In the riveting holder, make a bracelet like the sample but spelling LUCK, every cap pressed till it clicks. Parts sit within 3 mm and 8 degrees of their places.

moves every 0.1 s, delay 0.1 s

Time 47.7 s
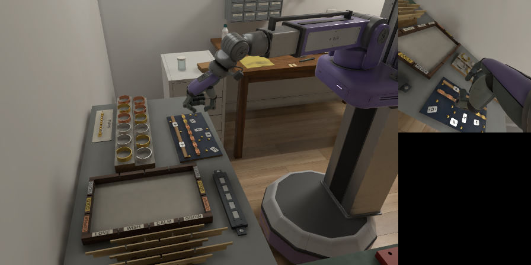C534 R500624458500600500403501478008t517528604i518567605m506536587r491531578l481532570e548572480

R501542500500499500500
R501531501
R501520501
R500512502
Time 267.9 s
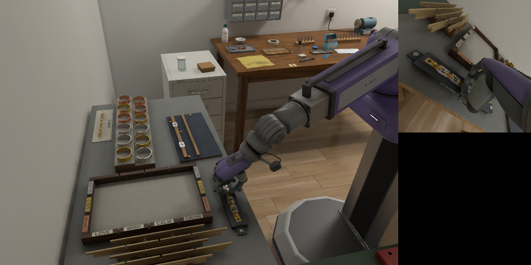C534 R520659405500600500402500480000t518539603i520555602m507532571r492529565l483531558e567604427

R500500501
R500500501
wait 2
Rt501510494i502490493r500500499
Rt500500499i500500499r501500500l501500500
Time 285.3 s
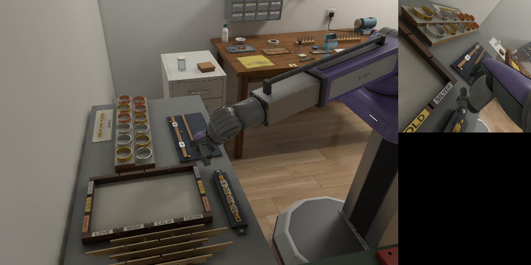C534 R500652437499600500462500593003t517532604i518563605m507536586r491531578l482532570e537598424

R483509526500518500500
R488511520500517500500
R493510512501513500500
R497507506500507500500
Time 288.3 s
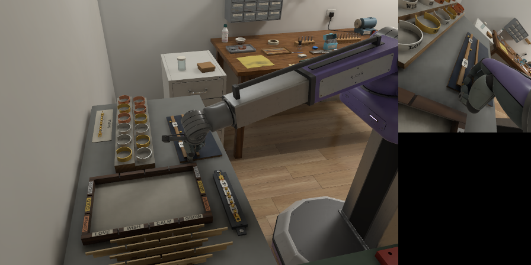C534 R491660449500600500492500600000t518538604i520554603m507534580r492530573l483531565e520605431

R501488501r500500497
hold
hold
hold
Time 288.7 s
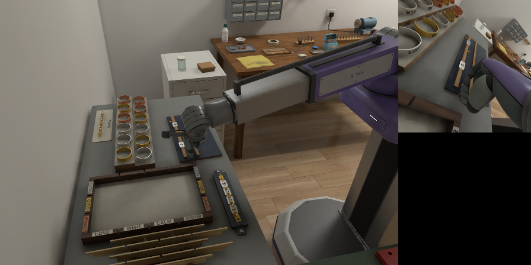C534 R491657449500600500492500600000t518538604i520554603m507534579r492530571l483531563e520602431

R502495498500493500500
R506491493500486500500
R513488485500482500500
R519489477500481501500
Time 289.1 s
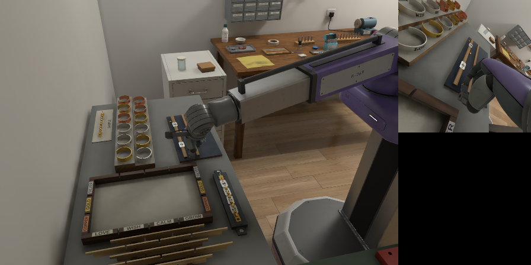C534 R492655448500600500481500598000t518538604i520554603m507534579r492530571l483531563e523601431

R523492471500481501500
R523495471500479500500
R516497481500466500500
R508498492499451500500
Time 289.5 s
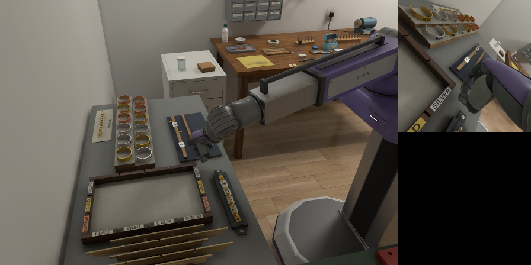C534 R501652437500600500454500589000t518538604i520554603m507534579r492530571l483531563e537598425

R503499500499442500500
R502499500499442500500
R510499489500454501500
R519498477499469501500
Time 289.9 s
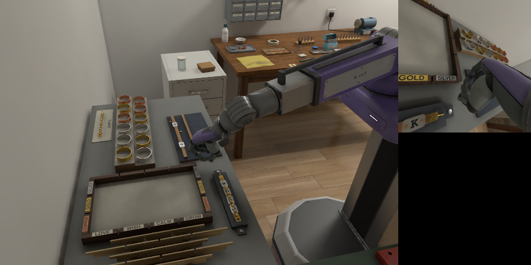C534 R502652435501600501406501535000t518538604i520554603m507534579r492530571l483531563e551598437

R526499468499478501500
R526501467499481500500
R525503468499481500500
R523505471499482500500
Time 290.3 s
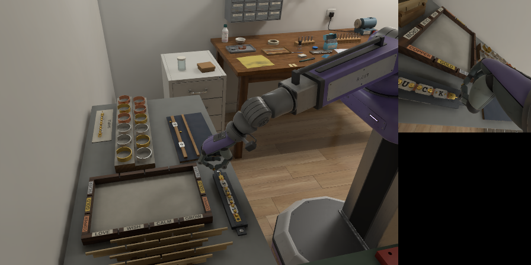C534 R511652423500600501400500504000t518538604i520554603m507534579r492530571l483531563e561598436

R518507478499482500500
R512508485499484500500
R506507493499490500500
R503504498499496499500
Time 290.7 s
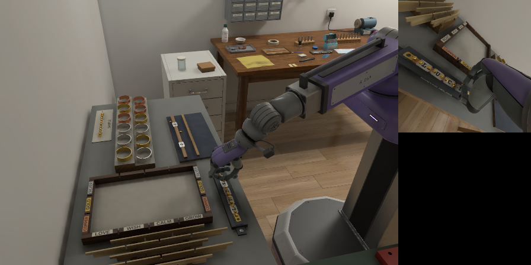C534 R518655414499600501402500481000t518538604i520554603m507534579r492530571l483531563e566600434

R501502500
hold
hold
hold
R500502501
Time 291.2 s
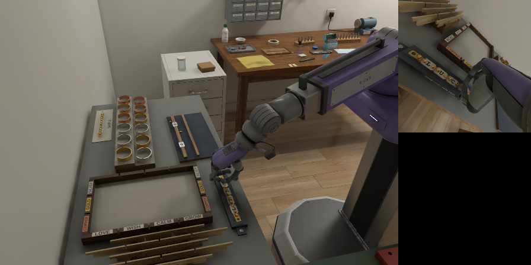C534 R518656414500600500402500480000t518538604i520554603m507534579r492530571l483531563e566601435

R500504501
R501505501
R501504501
R501503501
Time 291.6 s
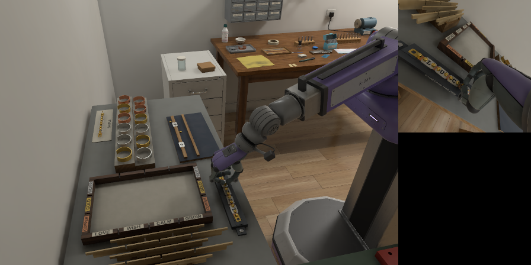C534 R518658414500600500402500480000t518538604i520554603m507534579r492530571l483531563e566602434

R500501501
hold
hold
hold
R500502501t501506496i501495497
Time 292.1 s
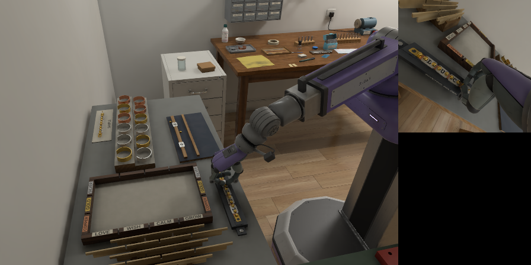C534 R518659414500600500402500480000t518538604i519555603m507534579r492530571l483531563e566603434

R500505501t501512492i502490493m500499498r500500498
R500507501t503518487i504485488m500499496r500500496l501500498
R500509501t503519486i504483487m500499496r500499496l501500497
R500511501m500499496r500499496l501500497
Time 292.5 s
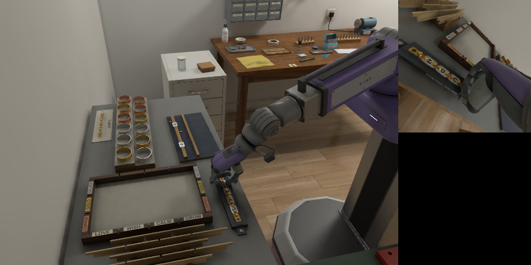C534 R518659414500600500402500480000t517538603i520555602m507533578r492530571l483531563e566603434

R500512501t503519487m500499496r500499496l501500497
R500512501m500499496r500500496
hold
R500509501
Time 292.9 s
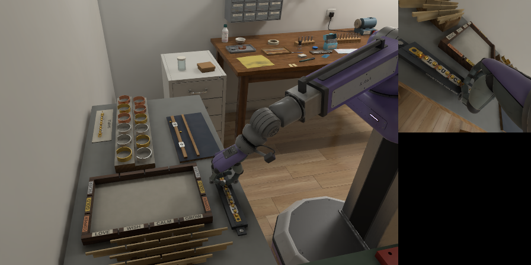C534 R518659414500600499402499480000t517539603i520555602m507532572r492529566l483531558e566604434

R500505501t503519488m500500498r499500497l500500499
R500503501
R500500501
hold
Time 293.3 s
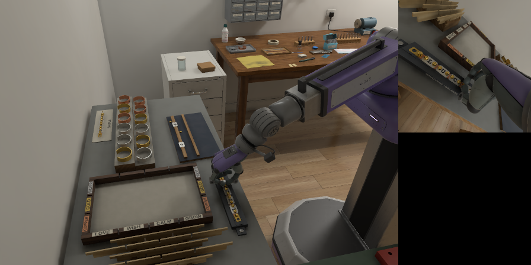C534 R518659413500600500402500480000t517539603i520555602m507532570r492529564l483531557e566603434

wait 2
Rt502510494i502491494r500500499
Rt500500499i500500499r500500501
Rt500499500i500501500r499500500
Rr499500500
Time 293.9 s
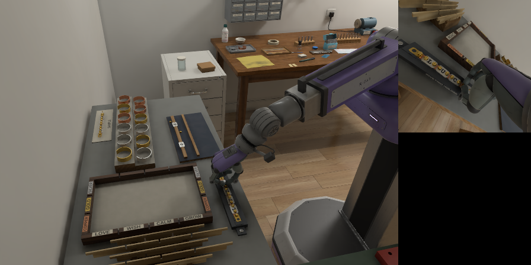C534 R518659414500600500402500480000t517538604i519555603m507532570r492528564l483531556e566603434

Rt500498501i500501501r500500499
Ri500502501
Rt500494501i499506502m500500501r500500501l500500501
R500500501i498510503m500500503r500501506l500500502
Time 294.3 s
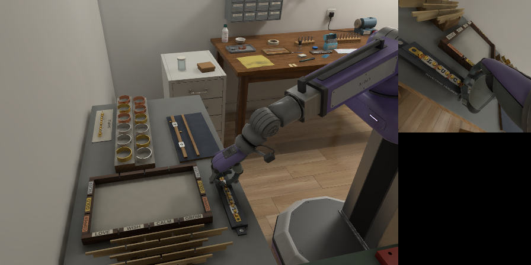C534 R518659414500600500402500480000t517536604i520555602m507532570r492528564l483531557e566603434

Rt501497500i498510503m500500508l500500508
Ri499504501m500502509l500500508
R500498501i500499500r499502508l500501509
R500496501m500501504r499501503l500501504
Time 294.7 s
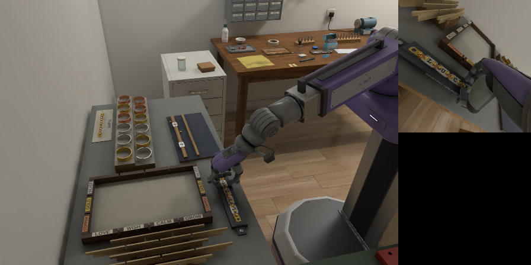C534 R518659414500600500402500480002t518532604i518565605m507533578r492529571l482530564e566603434

R500494501m500501503r500501503
R501493501m500501503r500501503l500501502
R499490505500504500500m499501503
R496487512500511500500m499501503l500501504
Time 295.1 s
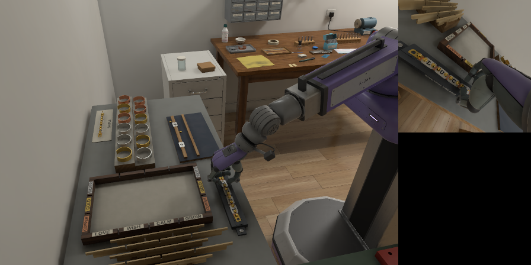C534 R518657414500600500402500480001t518533604i518563605m507534582r492531576l482532567e566602434

R491486520500517499500m500501503
R488488527500520499500m500501503
R485492531500520498500m500501503
R484495534500520498500m500501502
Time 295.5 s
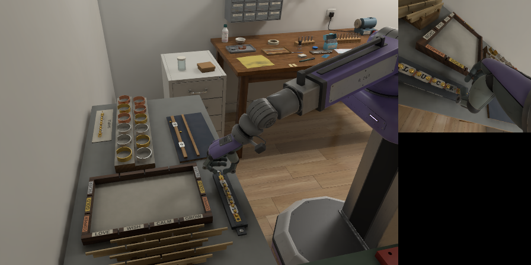C534 R514653421502600499400502502001t518533604i518563605m507535585r491531578l482532570e564598436

R483497536500520499500
R483499537500520499500
R483500537500520499500
R483499536501520498500
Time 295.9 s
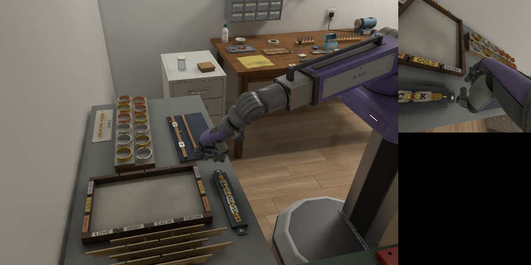C534 R508652435504600498404504529002t518533604i518563605m507536587r491531578l482532570e558597441

R484499537500520499500
R484499536500519499500
R484500537500520499500
R483500537500520498500
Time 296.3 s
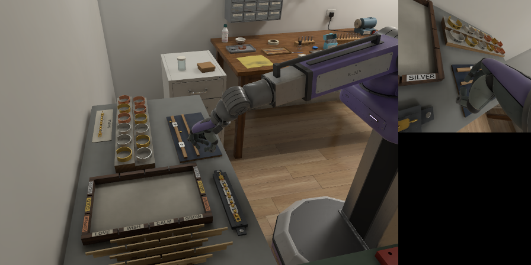C534 R501652449505600496416506553002t518533604i518563605m507536587r491532578l482532570e549596446

R483500536499520499500
R483499537499520499500
R483499537500520499500
R483499536500519499500
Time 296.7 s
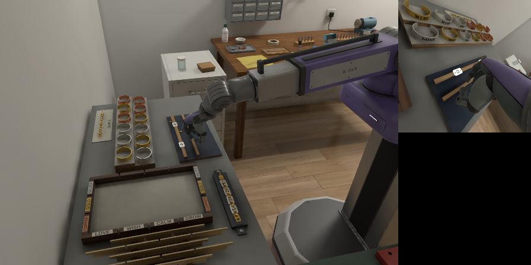C534 R494652463505600493433509574002t518533604i518563605m507536587r491532578l482532570e539596454

R483500536499519499500
R484502536499520500500
R486505533499520500500
R487508530499520499500
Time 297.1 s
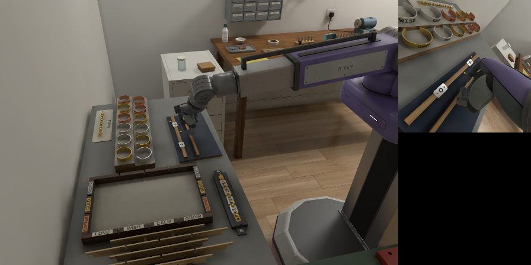C534 R488653477504599491456510589002t518533604i518563605m507536587r491531578l482532570e527596462

R489509525499519499500
R493510518499519500500
R496508511500515500500
R499506505
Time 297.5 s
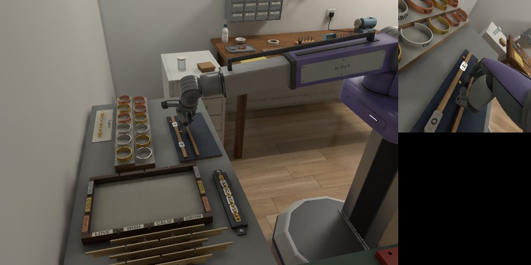C534 R484657486502599488480512597002t518533604i518563605m507536587r491531578l482532570e517599468

R500504502
hold
hold
hold
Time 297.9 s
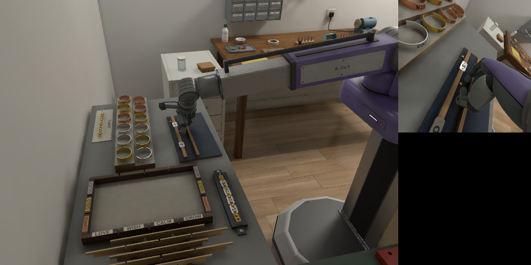C534 R483658487502599488484512598002t518533604i518563605m507536587r491531578l482532570e515601468

hold
hold
R501499500
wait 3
R498502502
R496505503
R496506503
R499505501
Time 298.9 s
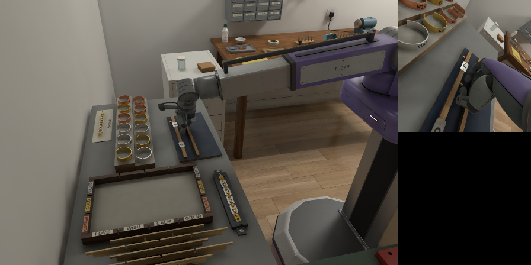C534 R483659487502599488484512598002t518533604i518563605m507536587r491531578l482532570e514602469

hold
R501501500
hold
hold
Rt500502500i500499500
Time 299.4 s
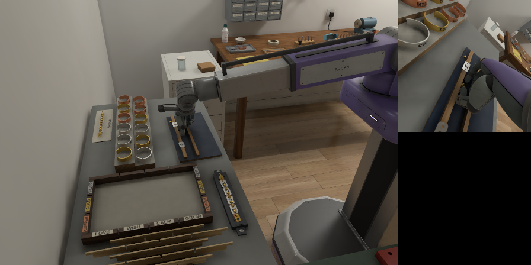C534 R482661487502599489484512598001t518533604i518562604m507536587r491531578l482532570e514603469

Rt500505500i501496500
R500500500499500500500
Rt500504500i501496500
Ri500496499
Rt500502500i500495499
